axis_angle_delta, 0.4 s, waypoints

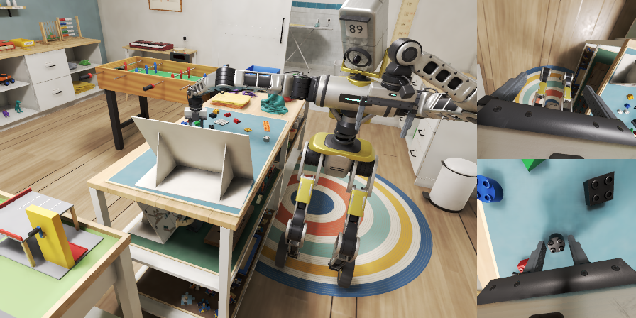R 18 -713 28, 0 0 -100, -39 92 0, 44. L 398 67 347, 0 0 -100, 0 -100 0, 110. Base. Camera 1257 -64 667, -82 -27 -50, -34 94 5

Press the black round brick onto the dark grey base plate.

right position: 0.1 0.0 0.2; rotation: -0.01 0.31 -0.95 0.3; gripper: 0.0
left position: 0.0 0.0 0.0
base: 0.0 0.0 0.0
